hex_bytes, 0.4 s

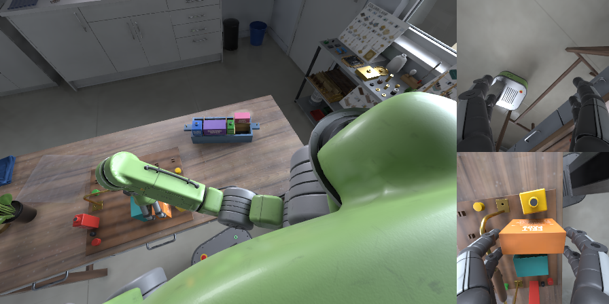R -255 631 166, 0 100 0, 22 0 -98, 104, tips 18 -60 148, 18 59 148, -18 59 148, -18 -60 148. L -532 654 -336, 0 100 0, -84 0 55, 126, tips 18 74 147, 18 -74 147, -18 -74 147, -18 74 147. Base. Head -30 60. Camera 778, 0 87 50, 100 0 0

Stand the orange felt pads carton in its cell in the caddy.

80B7F14C289A6E08014B1800800800800800800800800800800800800800800800800800800000800800800800800800800800800800800800800800800800800
